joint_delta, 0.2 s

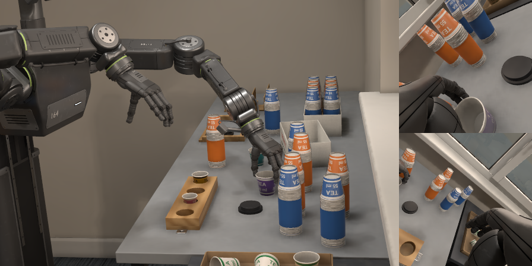R joints 136 58 -121 127 -101 69 -110, 471 -204 274, 0 0 -100, 100 0 0, 81, tips 13 -10 103, 18 89 104, 3 90 105, -11 90 102, -24 88 86. L joints 89 25 -111 72 72 -37 37, 653 81 49, 0 1 -100, -91 41 1, 61, tips 13 -2 105, 20 -76 106, 5 -76 106, -8 -34 55, -18 -33 50. Torso joints 686. Base. Camera 1116 -1492 653, -36 89 -28, 93 36 -7

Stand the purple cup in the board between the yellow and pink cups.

L497499500498497502502495t500495500i500501500m500502500r500500500l500500500 B500500500
